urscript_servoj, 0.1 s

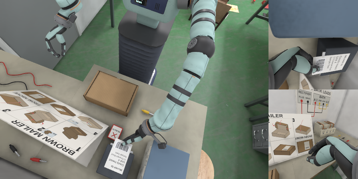R joints 79 80 -72 128 -164 88 -66, 525 -236 1055, 46 40 -79, 65 -76 -1, 6, tips 12 30 104, 18 49 105, 4 48 105. L joints 96 31 -139 43 -138 -35 110, 738 153 925, 75 -65 -12, 16 0 99, 0, tips 13 -32 105, 18 -43 106, 4 -44 106. Torso joints 262. Base. Camera 782 152 1552, -42 -7 -90, -37 92 10
servoj([1.3838, 1.3936, -1.2525, 2.2426, -2.8654, 1.5445, -1.1481]) # right
rq_move(236) # right
set_thumb([0.012, 0.030, 0.104]) # right
set_index([0.018, 0.049, 0.105]) # right
set_middle([0.004, 0.048, 0.105]) # right
servoj([1.6714, 0.5355, -2.4311, 0.7424, -2.4119, -0.6092, 1.9244]) # left
rq_move(255) # left
set_thumb([0.013, -0.032, 0.105]) # left
set_index([0.018, -0.043, 0.106]) # left
set_middle([0.004, -0.044, 0.106]) # left
set_torso([0.262])
set_base([0.000, 0.000, 0.0000])

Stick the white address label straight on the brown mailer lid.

servoj([1.3868, 1.3967, -1.2477, 2.2405, -2.8521, 1.5350, -1.1566]) # right
rq_move(243) # right
set_thumb([0.012, 0.032, 0.104]) # right
set_index([0.018, 0.046, 0.105]) # right
set_middle([0.004, 0.046, 0.105]) # right
servoj([1.6778, 0.5389, -2.4329, 0.7495, -2.4120, -0.6084, 1.9255]) # left
set_thumb([0.014, -0.041, 0.101]) # left
set_index([0.017, -0.038, 0.103]) # left
set_middle([0.004, -0.042, 0.104]) # left
set_base([0.000, 0.000, -0.0001])
